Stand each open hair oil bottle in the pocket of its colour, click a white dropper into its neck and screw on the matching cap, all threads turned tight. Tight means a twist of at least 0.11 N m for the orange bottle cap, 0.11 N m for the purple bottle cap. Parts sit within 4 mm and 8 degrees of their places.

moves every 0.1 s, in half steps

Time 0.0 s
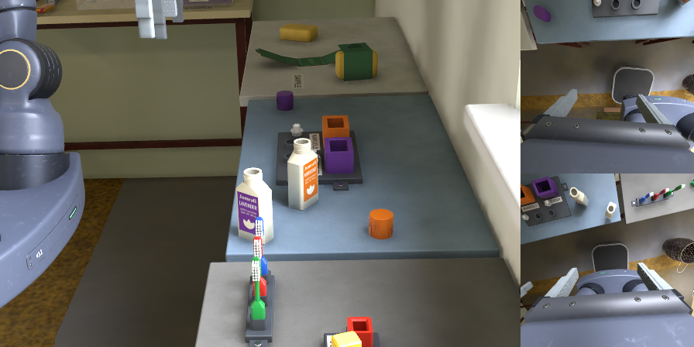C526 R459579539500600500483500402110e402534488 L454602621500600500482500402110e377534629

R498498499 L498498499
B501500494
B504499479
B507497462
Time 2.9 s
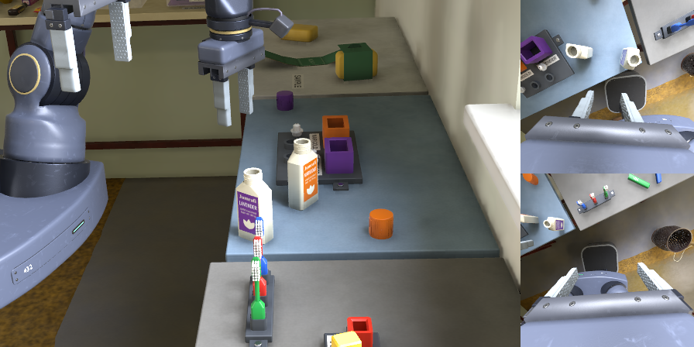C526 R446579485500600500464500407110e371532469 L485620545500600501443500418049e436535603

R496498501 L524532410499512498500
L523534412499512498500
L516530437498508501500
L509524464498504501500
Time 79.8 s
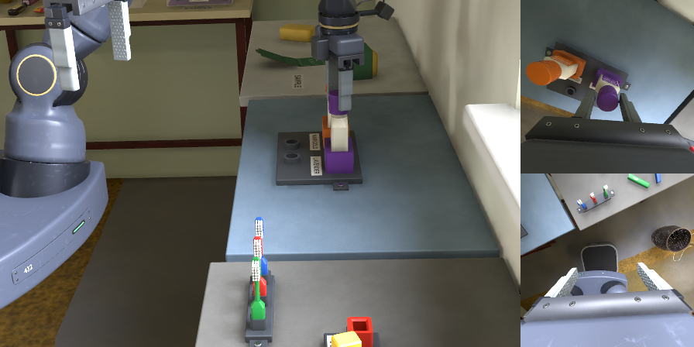C526 R446579485500600500464500407110e370532469 L529629585500600500537500407045e456548607

L498498499500392500500e501496487
L498498499500392500500
L498498501500394500500
L498498499500394500500
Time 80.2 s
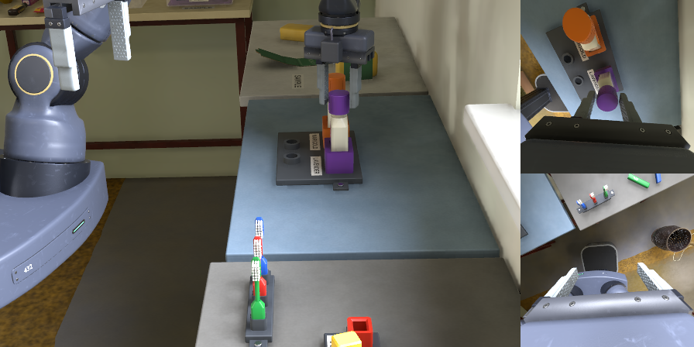C526 R446579485500600500464500407110e370532469 L529629585500600500593500463045e456547603

L498498501500392500500
L498498501502390499500
L498498501502392499500
L498500499499394498500
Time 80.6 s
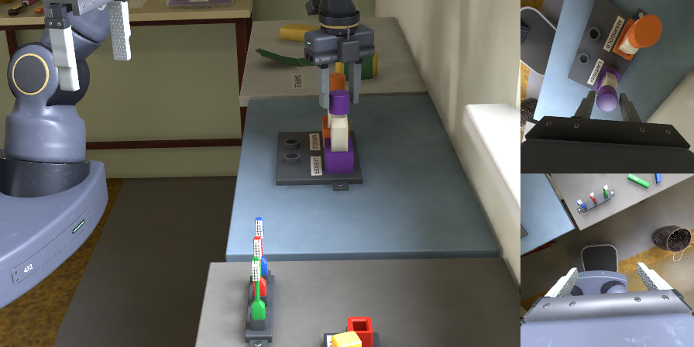C526 R446579485500600500464500407110e370532469 L529629585500600500590500543045e456546599

L498500499499392498500
L498498501500396500500
L498498501500410500500e501500487
L498498501500430500500
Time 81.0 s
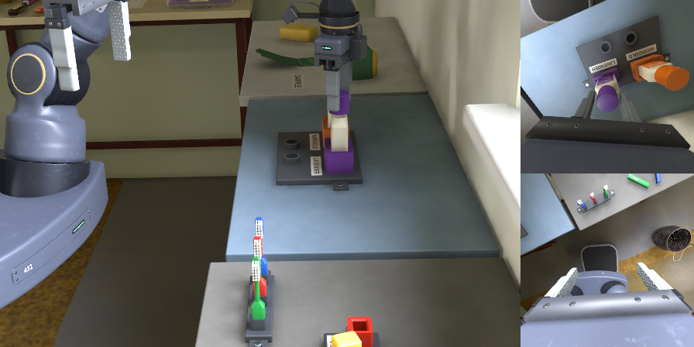C526 R446579485500600500464500407110e370532469 L529629585500600500539500592045e455545595

L498498501500462500500
L498498499500488500500
hold
L498498501500500500487
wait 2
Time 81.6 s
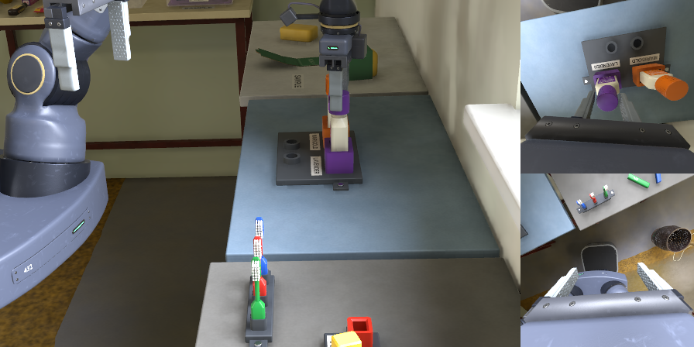C526 R446579485500600500464500407110e370532469 L529629585500600500529500596045e455545594

hold
hold
hold
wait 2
L496498501500528500500
